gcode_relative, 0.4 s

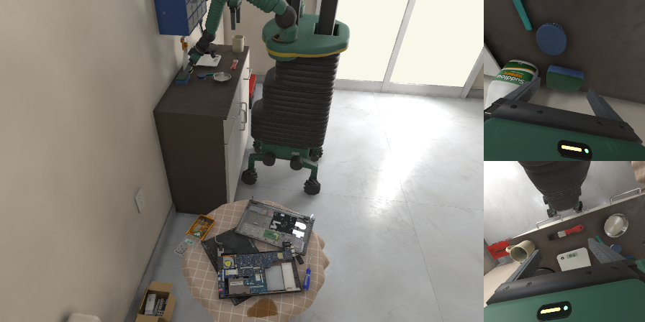R 381 -38 1073, 0 0 -100, 0 100 0, 110. L 605 253 887, 57 3 -82, -6 100 0, 110. Base. Camera -113 1892 1742, 17 -73 -66, -97 -23 0

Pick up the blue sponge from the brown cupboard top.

T2 G91 G1 X25.1 Y1.1 Z-35.0 A0.0 B-0.3 C0.7 S110.0
